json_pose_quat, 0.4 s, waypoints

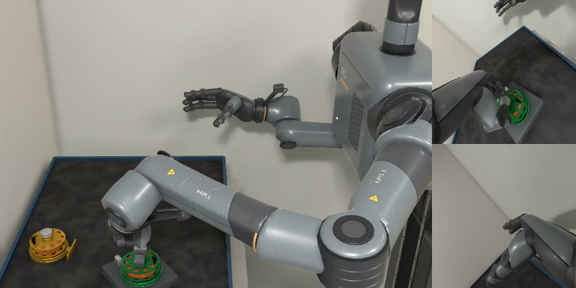R 422 -244 166, 81 58 -6, 58 -79 21, 96, tips 17 -13 122, 29 106 123, 6 107 125, -18 107 121. L 564 181 67, 1 1 -100, -20 98 0, 8, tips 17 -29 107, 25 -63 108, 6 -44 71, -13 -40 63. Base. Camera 471 1053 783, -6 -87 -48, -100 6 0
{"right": {"position": [0.422, -0.244, 0.166], "rotation": [0.137, -0.667, -0.295, -0.670], "gripper": 0.096, "thumb": [0.017, -0.013, 0.122], "index": [0.029, 0.106, 0.123], "middle": [0.006, 0.107, 0.125], "ring": [-0.018, 0.107, 0.121]}, "left": {"position": [0.564, 0.181, 0.067], "rotation": [0.004, -0.100, 0.995, 0.003], "gripper": 0.008, "thumb": [0.017, -0.029, 0.107], "index": [0.025, -0.063, 0.108], "middle": [0.006, -0.044, 0.071], "ring": [-0.013, -0.040, 0.063]}, "base": [0.000, 0.000, 0.000]}

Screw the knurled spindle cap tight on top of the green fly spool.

{"left": {"position": [0.563, 0.178, 0.067], "rotation": [0.006, 0.331, 0.944, -0.001], "gripper": 0.000, "thumb": [0.018, -0.036, 0.105], "index": [0.025, -0.056, 0.105], "middle": [0.006, -0.044, 0.067], "ring": [-0.013, -0.040, 0.060]}}
